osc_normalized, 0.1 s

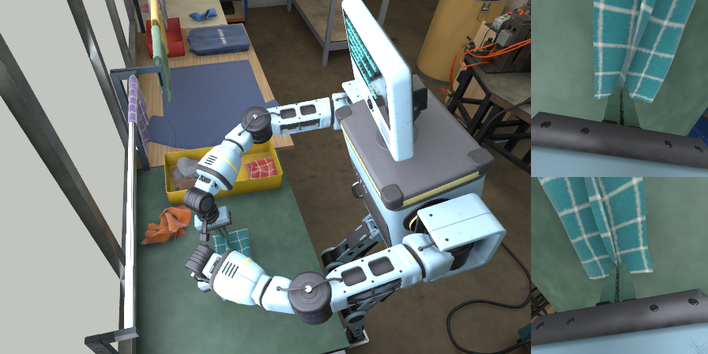R 539 -106 32, -29 3 -96, 95 -6 -30, 2. L 549 94 30, -31 1 -95, -95 5 31, 2. Base. Camera 564 574 1086, -16 -64 -75, -97 22 2

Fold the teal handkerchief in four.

[0.000, 0.000, 0.000, 0.000, 0.000, 0.000, 1.00, 0.003, -0.002, -0.005, 0.000, 0.000, 0.000, 1.00, 0.000, 0.000, 0.000]
